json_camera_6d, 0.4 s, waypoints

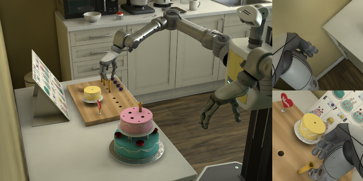R -154 -79 1978, 0 89 45, -80 27 -54, 29, tips 15 28 134, 26 73 136, 7 74 135, -11 43 71. L 278 97 1146, 0 89 45, 97 -10 21, 104, tips 9 10 133, 25 -112 135, 6 -113 135, -11 -113 131. Base. Camera 947, -1 -89 -45
{"right": {"position": [-0.154, -0.079, 1.978], "rotation": [0.606, 0.355, -0.712, -0.795, 0.273, -0.541], "gripper": 0.029, "thumb": [0.015, 0.028, 0.134], "index": [0.026, 0.073, 0.136], "middle": [0.007, 0.074, 0.135], "ring": [-0.011, 0.043, 0.071]}, "left": {"position": [0.278, 0.097, 1.146], "rotation": [-0.230, -0.437, 0.870, 0.973, -0.103, 0.205], "gripper": 0.104, "thumb": [0.009, 0.010, 0.133], "index": [0.025, -0.112, 0.135], "middle": [0.006, -0.113, 0.135], "ring": [-0.011, -0.113, 0.131]}, "base": [0.000, 0.000, 0.000]}

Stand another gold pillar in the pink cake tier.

{"right": {"position": [-0.154, -0.060, 1.988], "rotation": [0.606, 0.355, -0.712, -0.796, 0.273, -0.541], "gripper": 0.018, "thumb": [0.016, 0.033, 0.134], "index": [0.026, 0.065, 0.136], "middle": [0.007, 0.067, 0.135], "ring": [-0.011, 0.043, 0.072]}, "left": {"position": [0.278, 0.097, 1.146], "rotation": [-0.230, -0.437, 0.869, 0.973, -0.103, 0.205], "gripper": 0.104, "thumb": [0.009, 0.010, 0.133], "index": [0.025, -0.112, 0.135], "middle": [0.006, -0.113, 0.135], "ring": [-0.011, -0.113, 0.131]}, "base": [0.000, 0.000, 0.000]}
